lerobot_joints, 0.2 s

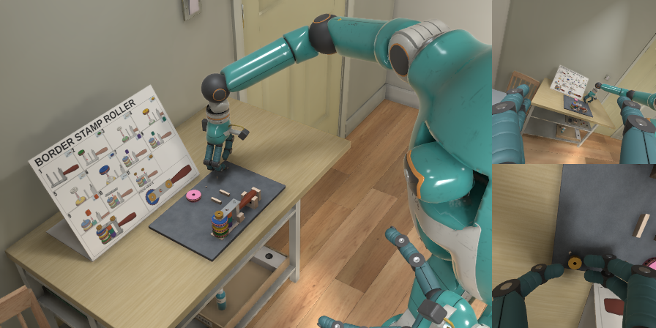R joints 9 76 -12 81 78 -71 -50, 344 -600 27, 1 0 -100, 70 72 1, 26, tips 0 -22 130, 12 21 131, -12 21 130. L joints 16 44 17 132 -72 58 -99, 389 162 392, 38 -92 -7, -83 -37 43, 126, tips 0 75 145, 12 -74 147, -12 -74 147. Torso joints 460. Base. Camera 689 583 993, -26 -74 -62, -93 37 -5
{"right_j1.pos": 9.3, "right_j2.pos": 75.9, "right_j3.pos": -11.6, "right_j4.pos": 80.6, "right_j5.pos": 77.7, "right_j6.pos": -70.6, "right_j7.pos": -49.7, "right_grip.pos": 21, "right_thumb_x.pos": 0.0, "right_thumb_y.pos": -22.1, "right_thumb_z.pos": 129.7, "right_index_x.pos": 11.5, "right_index_y.pos": 21.0, "right_index_z.pos": 130.6, "right_middle_x.pos": -11.5, "right_middle_y.pos": 20.8, "right_middle_z.pos": 130.4, "left_j1.pos": 16.2, "left_j2.pos": 44.2, "left_j3.pos": 17.3, "left_j4.pos": 132.3, "left_j5.pos": -71.9, "left_j6.pos": 57.6, "left_j7.pos": -99.3, "left_grip.pos": 100, "left_thumb_x.pos": 0.0, "left_thumb_y.pos": 75.2, "left_thumb_z.pos": 145.4, "left_index_x.pos": 11.5, "left_index_y.pos": -74.1, "left_index_z.pos": 146.5, "left_middle_x.pos": -11.5, "left_middle_y.pos": -74.1, "left_middle_z.pos": 146.5, "t1.pos": 459.7, "forward.pos": 0.0, "left.pos": 0.0, "turn_left.pos": 0.0}

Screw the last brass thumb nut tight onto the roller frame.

{"right_j1.pos": 10.7, "right_j2.pos": 74.1, "right_j3.pos": -13.0, "right_j4.pos": 78.6, "right_j5.pos": 76.4, "right_j6.pos": -70.0, "right_j7.pos": -50.6, "right_grip.pos": 20, "right_thumb_x.pos": 0.0, "right_thumb_y.pos": -22.2, "right_thumb_z.pos": 128.9, "right_index_x.pos": 11.5, "right_index_y.pos": 20.5, "right_index_z.pos": 130.6, "right_middle_x.pos": -11.5, "right_middle_y.pos": 20.3, "right_middle_z.pos": 130.5, "left_j1.pos": 16.1, "left_j2.pos": 44.2, "left_j3.pos": 17.3, "left_j4.pos": 132.3, "left_j5.pos": -71.9, "left_j6.pos": 57.6, "left_j7.pos": -99.3, "left_grip.pos": 100, "left_thumb_x.pos": 0.0, "left_thumb_y.pos": 75.2, "left_thumb_z.pos": 145.4, "left_index_x.pos": 11.5, "left_index_y.pos": -74.1, "left_index_z.pos": 146.5, "left_middle_x.pos": -11.5, "left_middle_y.pos": -74.1, "left_middle_z.pos": 146.5, "t1.pos": 459.7, "forward.pos": 0.0, "left.pos": 0.1, "turn_left.pos": 0.0}
